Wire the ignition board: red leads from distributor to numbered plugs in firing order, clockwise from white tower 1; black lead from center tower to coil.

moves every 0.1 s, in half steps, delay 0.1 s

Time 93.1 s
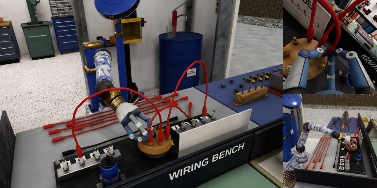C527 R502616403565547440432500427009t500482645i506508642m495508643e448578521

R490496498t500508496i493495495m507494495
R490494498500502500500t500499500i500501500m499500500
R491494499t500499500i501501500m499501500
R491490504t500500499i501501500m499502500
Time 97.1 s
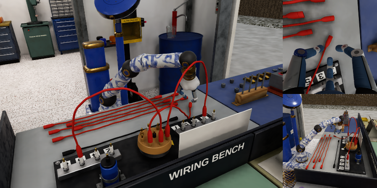C527 R560628496517591537596493474037t500473646i523513647m477513647e484593516

R507528510
R501514506
hold
hold
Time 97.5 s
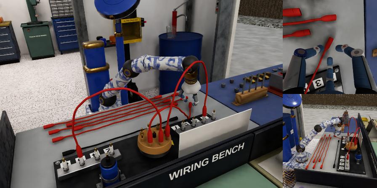C527 R561634497514592537597495476037t500473646i523513647m477513647e485593516

hold
R501510506
R501522513
R502532514500502500500
R502534514
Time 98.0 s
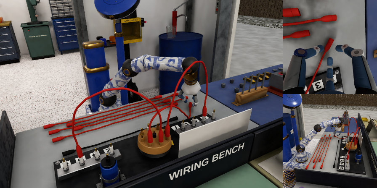C527 R561636499515592537597494475037t500473646i523513647m477513647e484592517

R502528510
R501520506
R501512502
R501506502m498500501
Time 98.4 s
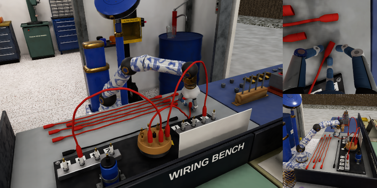C527 R562642501515592537597494475037t500473646i523513647m479513646e482590519

hold
Rm495501502
Rt500503500i498499500m498500502
R501504502t500505500i496498500m501498502
R501508502
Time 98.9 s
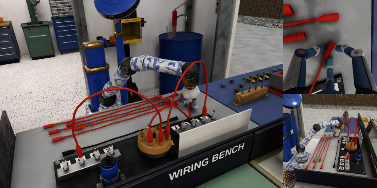C527 R562642501515592537597494475033t500474646i522513647m481512645e482590519

R500510500t500505500i496498500m501498501
R498510501t500505500i496497500m501498502
R499510503t500505500i496497500m500498502
R501512502t500504500i496497500m500498502
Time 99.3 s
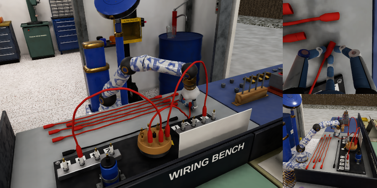C527 R562643501515592537597494475021t500481646i517510647m488510645e482590519

Rt500499500i495498500m495500502
Ri495497500
Rt500506498i492495496m504495498
Rt500518492i479487486m518488489
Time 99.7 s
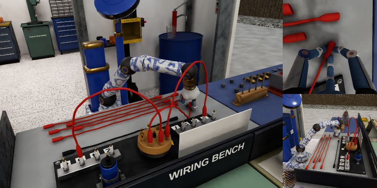C527 R562643501515592537597494475017t500481646i514508648m489509644e482590519

Rt500528483i468481472m529481476
Rt500530481i469479471m530480473
Rt500529482i478479478m526480475
Ri480478479m525479475
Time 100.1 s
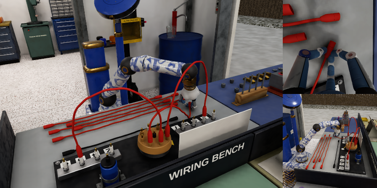C527 R561643501515592537597495475008t500483645i505509643m494508643e482590519

hold
hold
R502496499i481477479m525478475
R502480499
R503460501493498499500t499527484i484478483m522479479
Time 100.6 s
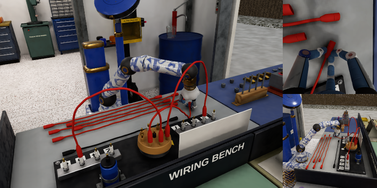C527 R562643501515592537597495475008t500483645i505508643m494508643e482590519

R500446500486496497500t499522488i491481489m515482485
R497440497474494496500i492481490m514483486
R492440491468492496500t499524486m513483487
R489444485464490496500t499525485i492482490
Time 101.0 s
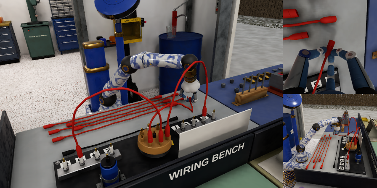C527 R562633500515595528597491478008t500482646i506507643m495507643e482589522

R485448476464490496500
R480452469464490496500t499526485i493481491
R480456463464490496500
R479460461462490497500t499527484i494481491m512482487
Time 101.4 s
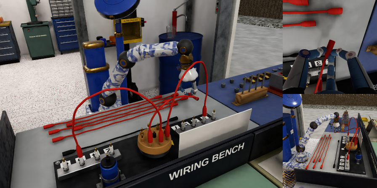C527 R559622495517598504598483489008t500482646i506507643m495507643e478584528

R476464460462490497500t499528483i493480490m513481486
R476466458464490496500t499528483
R475468456464490496500t499529481i490478487m516479482
R476470454462490497500t499528483i492478489m515480484
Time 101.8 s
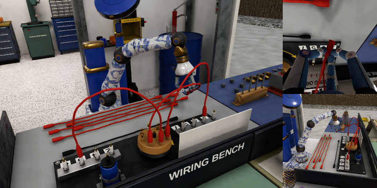C527 R554615486521596479598479501008t500482646i506507643m495507643e472579534

R478472453462490497500t499528483i491478488m515479483
R481476451464490496500t499530481i488476485m518478480
R483478449464490496500t499531479i487475483m519477478
R486486447464490496500t499531479i487475484
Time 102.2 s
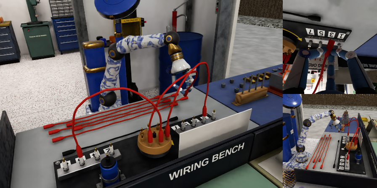C527 R550609475526586456597479515008t500482646i506507643m495507642e464575539

R491492443464490496500t499532479m518477479
R495502443463490494500
R499510442461490495500t499532479i488475485
R506520447464490496500
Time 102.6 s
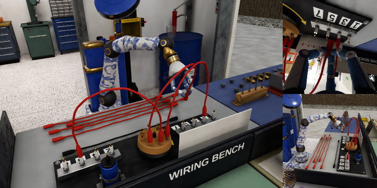C527 R548606462532571437594481527008t500482646i507506644m496507642e458573543

R512528451465490495500t499532479i489475485m517477480
R515532459470492495500t499532478m516477480
R516530467477494497500
R514526477488496498500t499532478i490475486
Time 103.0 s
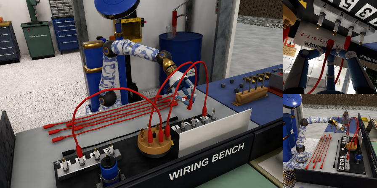C527 R550611451539552424592487538007t500482646i507506644m496507642e457573543

R509518485t499531481i493477489m513477483
R504508490t499525486i498482494m507480489
R500502496t499525486i498483494
Rt499525485
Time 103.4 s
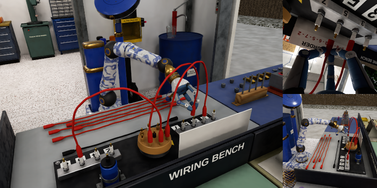C527 R552615447540548422591489540008t500482646i508506644m496507642e460573541

Rt499528483
Rt499529482
R500500500t499528483
R503502501499502498500t499527484
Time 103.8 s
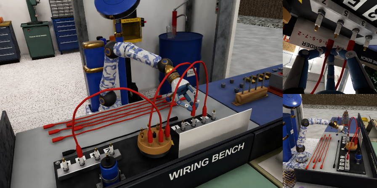C527 R552615447540548422591488540008t500482646i508506644m496507642e460573541

R505504502500504496500t499527483m507480489
R506506504499504494500t499528483
R506506504499504494500
R506506504500504496500
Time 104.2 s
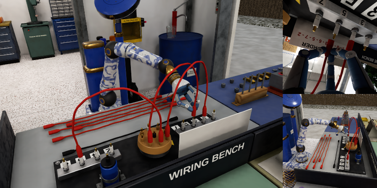C527 R553616448540547421591486538008t500482646i509506644m496507642e460574541

R503510501
R500512500
R498514501t499528483m506480490
R498514501
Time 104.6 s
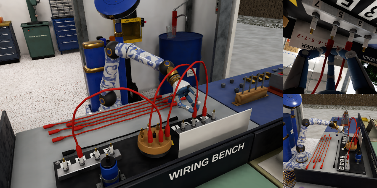C527 R553618448539546421592484536008t500482646i509506644m496507642e461574541

R500514500
R502516499t499530481i493481491m510478487
R502520499t499532478i490479487m513477483
R502522499t499533477i487478484m516475480
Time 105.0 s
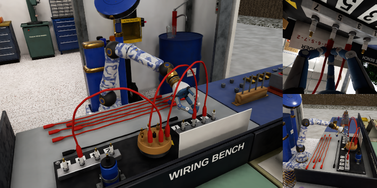C527 R553619448540546420592484536008t500482646i508506644m496507643e461574541

R502526499t499533477i488477485
R502520499t499533477m515475480
Rt500530482i472482473m524482476
hold
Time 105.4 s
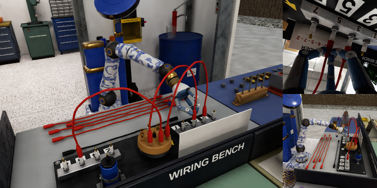C527 R553621448540545420592484537008t500482645i507506644m495507643e462574541

hold
hold
R504510498
R504502498
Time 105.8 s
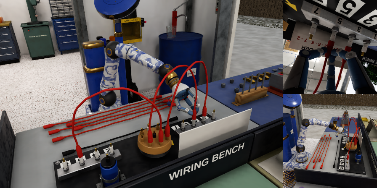C527 R553621448540545420592484537008t500484645i506508644m496509643e462574541

R504498500
R504496500
R503496501
hold
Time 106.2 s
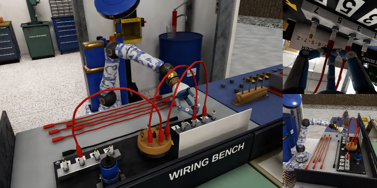C527 R553621448539546420592484536008t500483645i507507644m497509642e462574541

hold
hold
hold
hold
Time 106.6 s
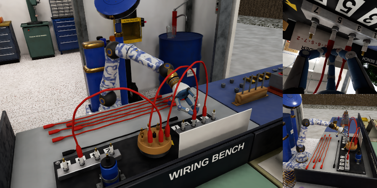C527 R553620448539546421592484536008t500483645i507507644m497509642e462574541

R495496498t500515493i484489489m512489490
R487496495t500499500i499500500m501500500
R487496495501500497500i501500500m499500500
R490496496t500499500i502500500m499500500
